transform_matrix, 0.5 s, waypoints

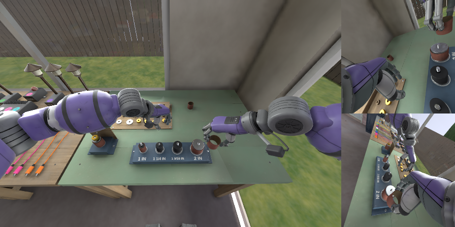R 362 -169 139, 0 0 -100, 52 85 0, 36, tips 15 22 124, 24 73 125, 7 73 125, -11 44 55. L 470 36 95, -1 0 -100, -71 71 0, 32, tips 15 -23 125, 24 -70 125, 6 -70 125, -10 -40 66. Base. Head 0 48. Camera 151 0 528, 67 0 -74, 0 -100 0
right matrix: -0.851 0.524 0.004 0.362 0.524 0.851 0.000 -0.169 -0.003 0.002 -1.000 0.139; gripper: 0.036; thumb: 0.015 0.022 0.124; index: 0.024 0.073 0.125; middle: 0.007 0.073 0.125; ring: -0.011 0.044 0.055
left matrix: -0.707 -0.707 -0.008 0.470 -0.707 0.707 -0.005 0.036 0.009 0.002 -1.000 0.095; gripper: 0.032; thumb: 0.015 -0.023 0.125; index: 0.024 -0.070 0.125; middle: 0.006 -0.070 0.125; ring: -0.010 -0.040 0.066
base: 0.000 0.000 0.000
head: -0.001 0.837

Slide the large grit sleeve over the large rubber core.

right matrix: -0.653 0.757 0.003 0.375 0.757 0.653 0.002 -0.033 -0.001 0.004 -1.000 0.144; gripper: 0.021; thumb: 0.016 0.033 0.121; index: 0.023 0.067 0.124; middle: 0.006 0.067 0.123
left matrix: -0.539 -0.842 -0.002 0.539 -0.842 0.539 -0.008 0.155 0.008 -0.003 -1.000 0.058; thumb: 0.015 -0.023 0.124
